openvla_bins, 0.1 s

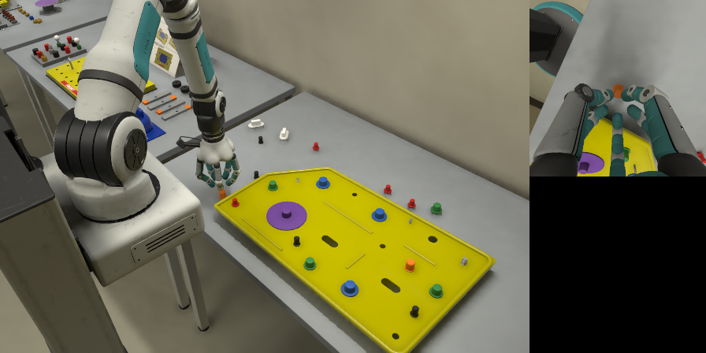R -126 10 1351, 6 77 63, 91 -29 28, 31, tips 0 -24 147, 21 -7 146, 14 19 146, -14 19 147, -22 -7 146. Base. Camera 885, -6 -77 -64

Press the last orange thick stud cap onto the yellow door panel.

129 137 135 128 128 128 45 128 129 128 127 129 129 128 128 128 130 127 128 129 129 129 128 128 128
